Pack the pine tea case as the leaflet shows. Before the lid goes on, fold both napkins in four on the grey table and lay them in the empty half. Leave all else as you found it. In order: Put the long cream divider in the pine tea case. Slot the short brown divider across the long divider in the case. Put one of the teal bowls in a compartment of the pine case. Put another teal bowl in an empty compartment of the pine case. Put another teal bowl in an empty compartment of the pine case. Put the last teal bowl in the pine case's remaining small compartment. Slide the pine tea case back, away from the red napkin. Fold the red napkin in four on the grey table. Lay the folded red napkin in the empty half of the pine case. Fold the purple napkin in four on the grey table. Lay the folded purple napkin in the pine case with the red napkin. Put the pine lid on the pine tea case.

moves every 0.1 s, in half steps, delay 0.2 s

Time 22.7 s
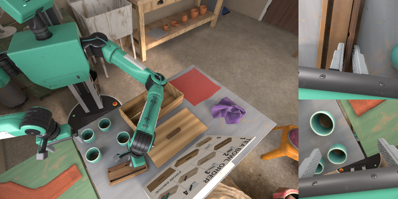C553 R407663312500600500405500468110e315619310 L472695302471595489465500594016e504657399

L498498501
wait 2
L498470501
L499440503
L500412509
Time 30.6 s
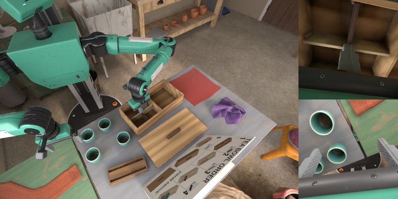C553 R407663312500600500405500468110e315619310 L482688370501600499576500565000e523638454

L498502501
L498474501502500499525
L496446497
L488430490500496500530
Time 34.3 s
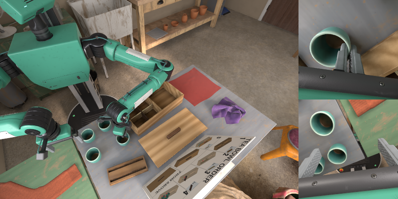C553 R407663312500600500405500468110e315620310 L462693339500600499521501598005e515648415

L500400504e500458487
L505392511e504450494
L528410533e520436532
L550440560e529452568
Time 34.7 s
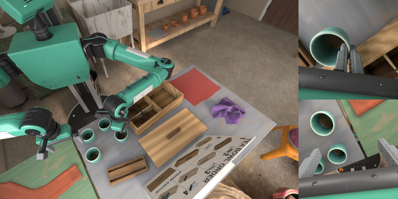C553 R407663312500600500405500468110e315620310 L462678339500600500521500598005e516644413

L569472580e533476598
L573494584e529492608
L563506574e521498601
L549504558
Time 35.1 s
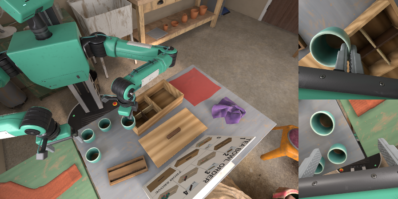C553 R407663312500600500405500468110e315619310 L473668352500600500521500598005e521634426

L526502534
hold
L498498501
hold
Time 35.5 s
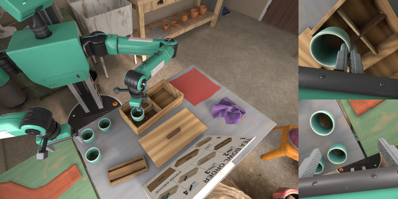C553 R407663312500600500405500468110e315619310 L482670363500600500521500598005e523633443

hold
hold
hold
L498496501
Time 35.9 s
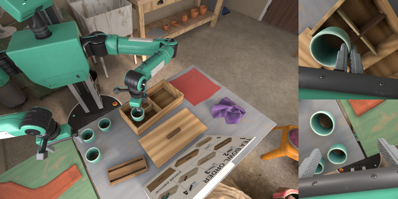C553 R407663312500600500405500468110e315619310 L482670363500600500521500598005e523633444

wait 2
L497520499495500503500
L498544496493500504500
L499562498495500503500
L499566498
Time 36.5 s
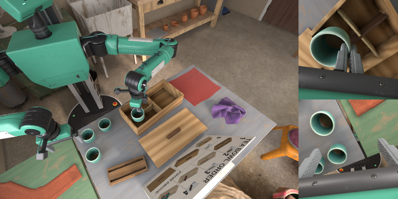C553 R407663312500600500405500468110e315619310 L482671362499600499521501598005e523634445

L498560501
L498552501
L498540501
L498528501
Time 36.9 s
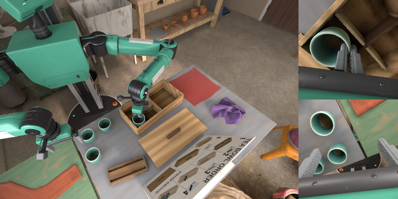C553 R407663312500600500405500468110e315619310 L482686362498600497521504598005e523637447

L496512502
hold
hold
L498500501
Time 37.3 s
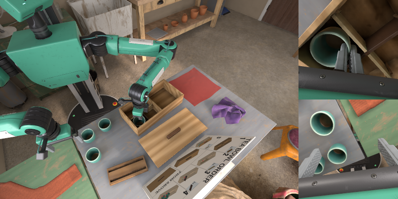C553 R407663312500600500405500468110e315619310 L482691362498600496521505598005e523639448

R496498500 L498500501500500500511
R477498494 L497500499
R453498486 L498494496
R431498478 L496466496
R419498476 L493438499
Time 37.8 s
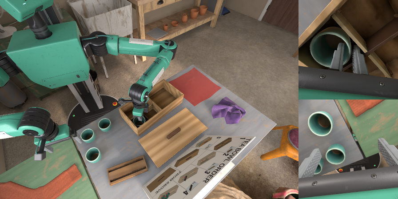C553 R406663311500600500405500468110e313619310 L482691362498600495521505598016e523639448

R414498476 L482422495502508499500
R417498477 L465420488502518499503e498484456
R429500477 L437448476502536499500e493492428
R445500483 L414480467502552499500
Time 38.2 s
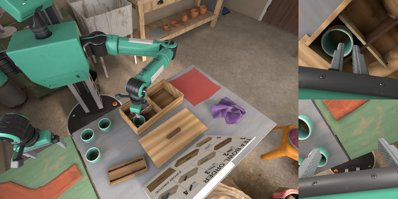C553 R390663306500600500405500468110e298620310 L481681361498600496523504597016e523637445

R469500491 L401500462502560499500
L401502462502560499504
L402506464502560499500
L404504463500560500503
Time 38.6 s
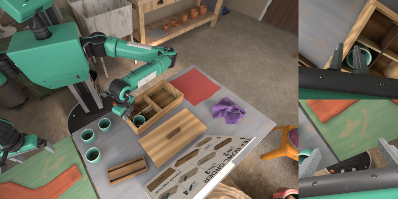C553 R379663302500600500405500468110e287621311 L462675353498600498558503581023e521637428

L400504460499560498500
L401504462499558498500
R498498501 L399506463499560498500e442502406
L404506465500558500504e439496414
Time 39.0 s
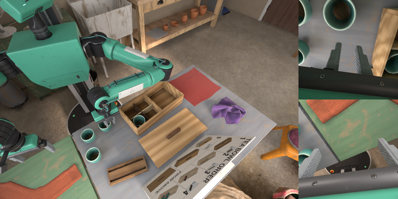C553 R379663302500600500405500468110e287621311 L442676344499600500587501549026e513640407

L414504467500552500500e445476425
L429502473499542498500e455472440
L459498485497524499500
L485498496
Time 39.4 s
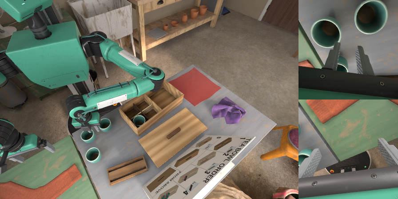C553 R379663302500600500405500468110e287621311 L423678336500600501599500511030e501638388

hold
hold
L499500503500500500500
hold
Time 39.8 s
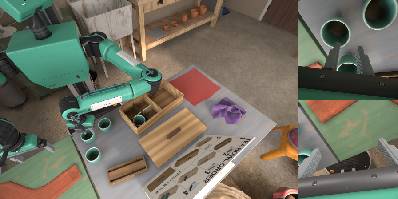C553 R379663302500600500405500468110e287621311 L420678335500600500600500504030e498636384

R499498503
R497498504 L501500502
hold
hold
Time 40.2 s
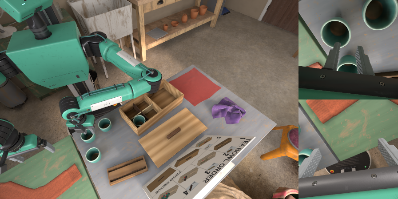C553 R379663302500600500405500468110e287621311 L420678335500600500600500504030e498636384

hold
L501520506
L500540513
R501498502 L501550515
L500546509
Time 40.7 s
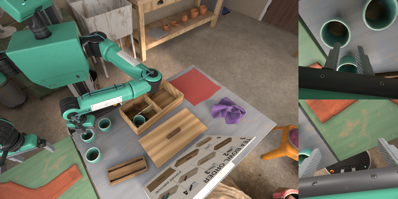C553 R378663302500600500405500468110e287621311 L420679335500600500600500504030e498637384

L500546504501500502500
L499540503
L499524503
hold
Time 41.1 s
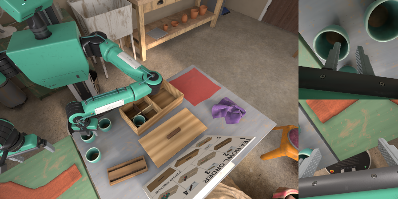C553 R378663302500600500405500468110e287621311 L420689337500600500600500504030e499643386

hold
L501498502500500500485
hold
hold
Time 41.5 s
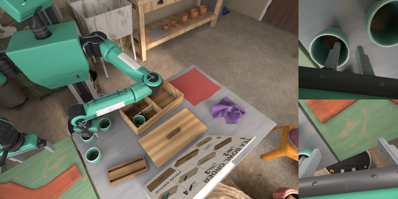C553 R378663302500600500405500468110e287621311 L420693337499600500600501504030e499645386

L498498501
L498498501499500498485
hold
hold
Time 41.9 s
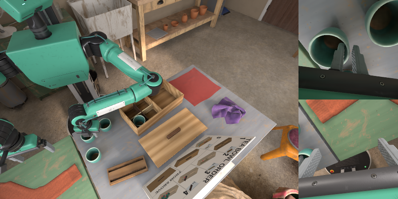C553 R378663302500600500405500468110e287621311 L420693337499600500600501504015e499645386

hold
hold
hold
L501470502
L502436504
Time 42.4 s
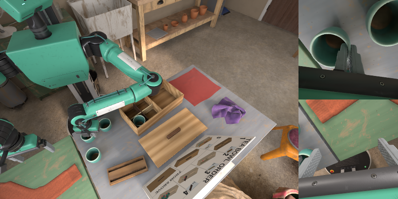C553 R378663302500600500405500468110e287621311 L420693337499600500600501504006e499645386

L501406502500502500500
L508396507e505444497
L532408520
Re500502500 L558432536e545448551
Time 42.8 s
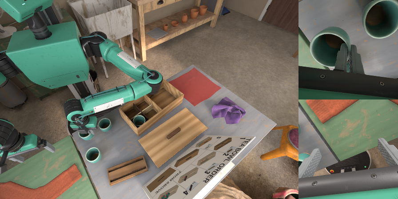C553 R379663302500600500405500468110e287621311 L420682337500600500600500504006e499639385

L580464549e563456578
L590488556e564478593
L594502558e560500602
L596504559e552506606
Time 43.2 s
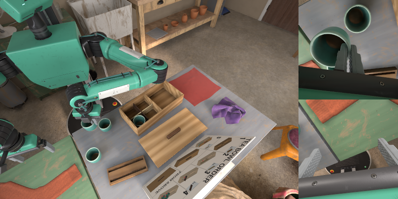C553 R378663302500600500405500468110e287621311 L431668344500600500600500503006e507628395

L596502558e549502612
L594502558
L594502558
L591502558
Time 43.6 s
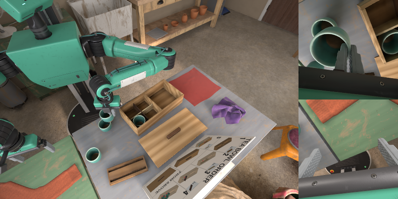C553 R379663302500600500405500468110e287620311 L451668356500600500600500503006e518628418

L583502550
L568502542
L537500526
L512498510
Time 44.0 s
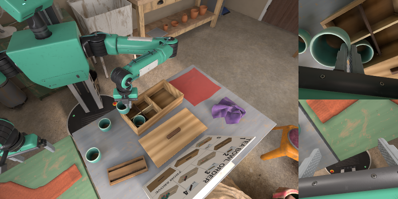C553 R379663302500600500405500468110e287620311 L470669368499600500600501503006e523629442

hold
hold
hold
hold
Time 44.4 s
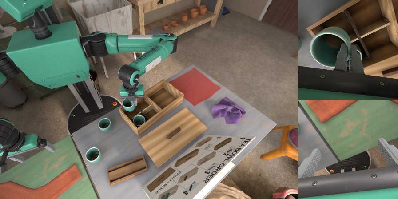C553 R379663302500600500405500468110e287620311 L475670371500600500600500503006e524629448

hold
L497494499
hold
hold
L496498502
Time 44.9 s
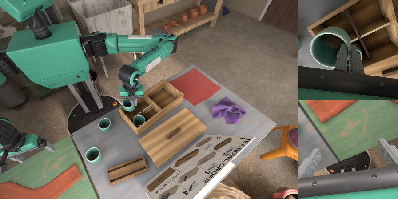C553 R379663302500600500405500468110e287620311 L475669371500600500600500503006e524629448

hold
L496510502501500502500
L494532501501500506500
L494552501501500506500
L496564500500500504500
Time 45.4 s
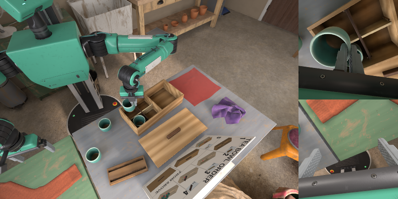C553 R379663302500600500405500468110e287620311 L475671370499600501600501503006e524629448

L498564501
L498558501
L498546501e500508500
L498534501e500504500
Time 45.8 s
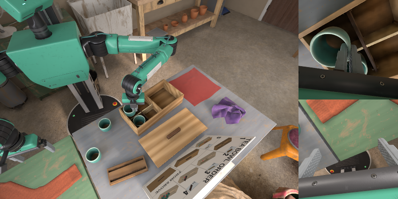C553 R379663302500600500405500468110e287620311 L474684370496600501600504503006e524632450

L498520501e501500497
Le499500494
hold
hold
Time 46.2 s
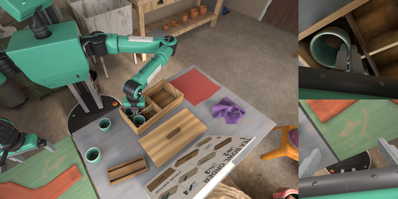C553 R379663302500600500405500468110e287620311 L474691370495600501600505503006e524633450

hold
L495498503500500500510
L492492502
L494470501
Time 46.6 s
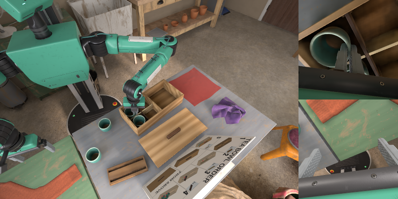C553 R379663302500600500405500468110e287620311 L474691370496600501600504503007e524633450

L496444500
L487424495499494498500
L473422487499486498504
L453446472501462497500
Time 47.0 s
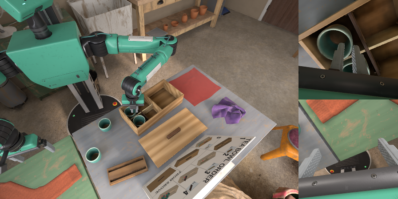C553 R379663302500600500405500468110e287620311 L473684370496600501600504504016e524632449

L436478460501438497503
L421498452499428498500
L415504451499426498500e476502393
L412506450501424497500e469500388
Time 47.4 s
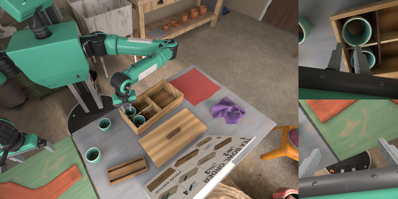C553 R379663302500600500405500468110e287620311 L463675363497600500593503535023e523631437

L412506450501424497505e459502386
L413508451501424497500e456506394
L416508452499426498500e451508401
L423506458499434498500e453506414
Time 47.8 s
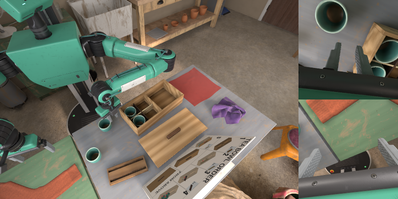C553 R379663302500600500405500468110e287620311 L445676352499600500562501578028e517631415

L438504466500446500500e457502432
L464502482500468500500
L488498495500488500503
L499498503
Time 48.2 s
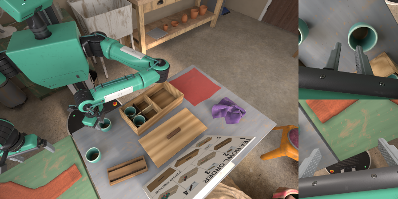C553 R378663302500600500405500468110e287620311 L431678343500600500523500597028e508632396

hold
hold
hold
hold
hold
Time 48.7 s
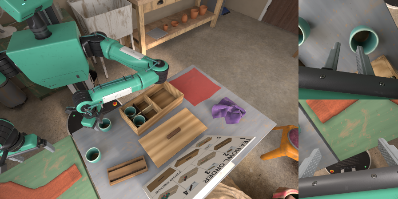C553 R378663302500600500405500468110e287620311 L430678343500600500521500598031e507632395

L501500502
hold
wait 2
L498520505
L498540510
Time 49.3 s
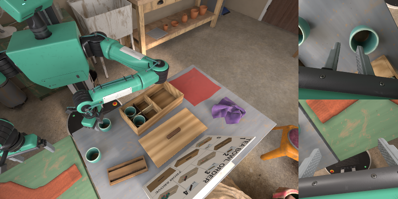C553 R378663302500600500405500468110e287620311 L431678343500600500521500598031e507632395

L500550509
L498548505
L499544503
L499540503
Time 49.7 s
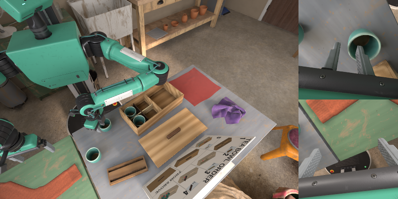C553 R379663302500600500405500468110e287620311 L431686344500600500521500598031e507636396

L499524503
hold
hold
L498498501500500500484
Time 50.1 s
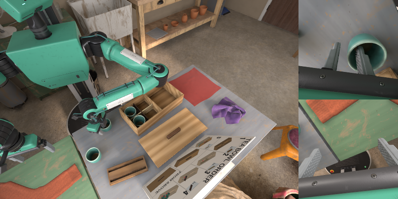C553 R379663302500600500405500468110e287620311 L430693345500600500521500598031e507640396

L500498500
hold
hold
L499498503498500501485
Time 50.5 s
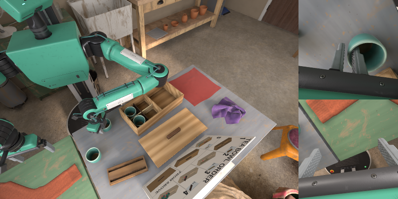C553 R378663302500600500405500468110e287620311 L430693344500600500521500598015e507640396

hold
hold
L500500500500500500500
hold
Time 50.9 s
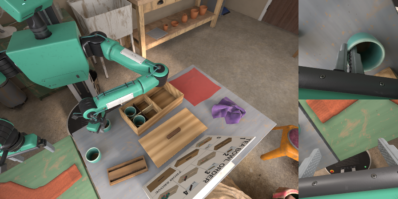C553 R378663302500600500405500468110e287620311 L430693345500600500521500598005e507640397

hold
L500470500
L500436500
L501408502
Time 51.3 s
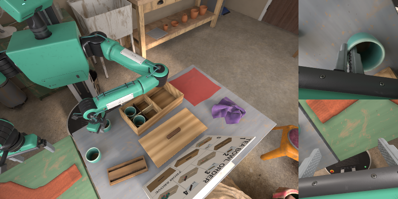C553 R378663302500600500405500468110e287620311 L430693345500600501521499598005e507640396

L506398508e504446500
L529408522
L556430537
L579462550
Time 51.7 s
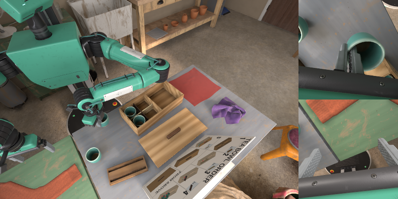C553 R378663302500600500405500468110e287621311 L432674345500600500521500598005e508632396

L588488557
L592502559e548502610
L592502559e541498614
L592502559
